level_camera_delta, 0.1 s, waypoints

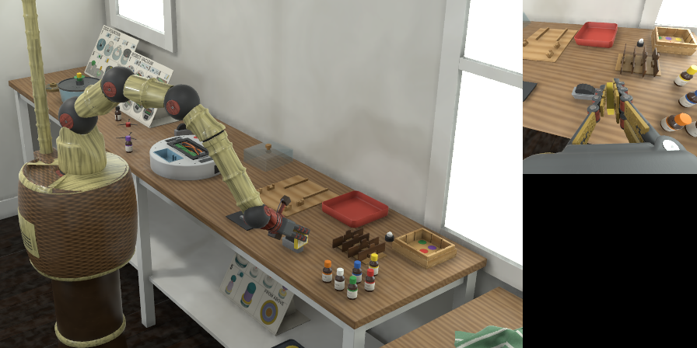R 137 1294 2313, 53 58 62, 76 -1 -65, 13. Base. Camera 1400, 0 42 91, 100 0 0

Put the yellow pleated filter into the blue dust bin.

R483485525500479501487 B500500500
